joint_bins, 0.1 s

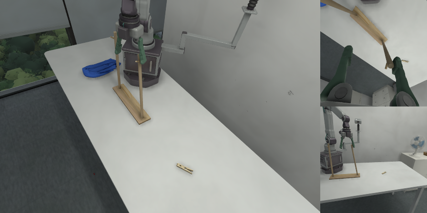R joints -1 -1 123 0 58 20, 288 7 1065, 0 0 -100, 31 95 0, 100. Camera 853 167 1444, -66 -2 -75, -15 98 10

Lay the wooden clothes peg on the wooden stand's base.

127 130 126 128 129 127 255
